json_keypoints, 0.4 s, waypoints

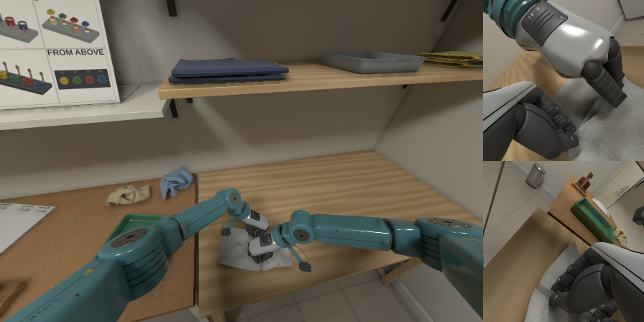R 361 -123 18, 0 3 -100, 24 97 3, 0, tips 15 34 125, 21 48 125, 6 48 126. L 444 -145 17, -1 -2 -100, 25 97 -2, 0, tips 15 -32 124, 21 -45 124, 4 -45 125. Base. Head -12 38. Camera 147 -18 633, 77 -16 -62, -21 -98 0
{"right": {"points": [360.1, -126.3, 137.6, 358.3, -132.7, 17.3, 363.1, -113.3, 17.9], "thumb": [14.6, 33.9, 125.3], "index": [20.6, 48.2, 124.9], "middle": [6.2, 48.0, 126.0]}, "left": {"points": [444.4, -142.6, 136.8, 446.2, -135.3, 16.6, 441.2, -154.7, 17.0], "thumb": [15.3, -31.6, 123.8], "index": [20.8, -44.7, 123.7], "middle": [4.4, -45.0, 124.6]}, "base": [0.0, 0.0, 0.000], "head": [-0.209, 0.664]}

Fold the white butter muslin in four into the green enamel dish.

{"right": {"points": [360.2, -126.7, 151.5, 358.2, -133.0, 31.3, 363.0, -113.6, 31.9], "thumb": [18.7, 68.0, 109.9], "index": [18.8, 27.9, 114.6], "middle": [4.8, 36.7, 119.5]}, "left": {"points": [444.7, -141.3, 151.2, 446.5, -134.0, 31.0, 441.6, -153.4, 31.5], "thumb": [18.0, -60.1, 112.6], "index": [18.3, -27.7, 115.3], "middle": [5.3, -37.2, 119.7]}, "head": [-0.212, 0.664]}
